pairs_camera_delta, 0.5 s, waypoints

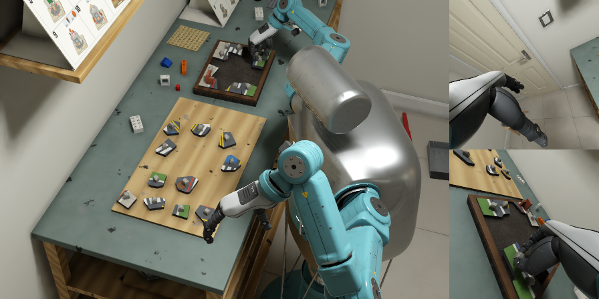R 126 -335 2337, 0 69 72, -98 15 -14, 5, tips 15 32 124, 16 59 125, 6 44 72. L 27 160 1285, -2 70 72, 98 -13 14, 96, tips 15 12 123, 21 -106 124, 4 -106 125. Base. Camera 1509, 2 -70 -72

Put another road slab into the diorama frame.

R: position x=+1 y=+8 z=+10 rotation rx=+0.1 ry=-0.1 rz=+0.1 grip=-2 thumb thumb_x=+0 thumb_y=+1 thumb_z=+0 index index_x=+0 index_y=-1 index_z=+0 middle middle_x=+0 middle_y=+0 middle_z=+1 | L: position x=+0 y=+0 z=+0 | base forward=+0 left=+0 turn_left=+0.0
